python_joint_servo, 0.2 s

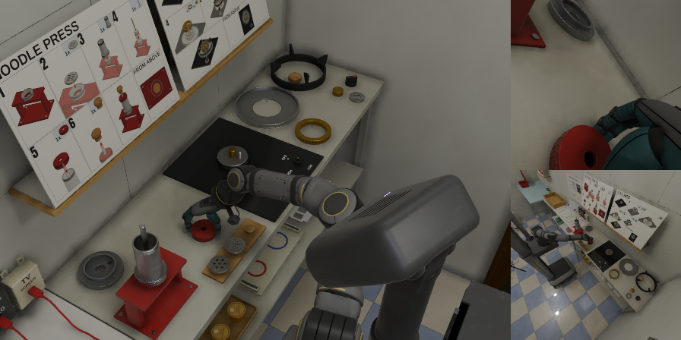R joints -102 -75 -118 76 -39 38 -48, 521 -280 16, 0 0 -100, 94 33 0, 60, tips 12 3 104, 18 76 105, 3 76 105. Torso joints 537. Base. Camera -104 538 1186, 36 -63 -69, -87 -50 0
arm.servo_j([-1.777, -1.316, -2.054, 1.331, -0.681, 0.663, -0.833])
arm.gripper.move(0.060)
arm.move_thumb(0.012, 0.003, 0.104)
arm.move_index(0.018, 0.076, 0.105)
arm.move_middle(0.003, 0.076, 0.105)
torso.move(0.537)
base.move(0.000, 0.000, 0.000)

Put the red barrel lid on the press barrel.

arm.servo_j([-1.756, -1.277, -1.971, 1.330, -0.651, 0.794, -0.905])
arm.gripper.move(0.045)
arm.move_thumb(0.013, 0.018, 0.104)
arm.move_index(0.018, 0.067, 0.105)
arm.move_middle(0.004, 0.071, 0.105)
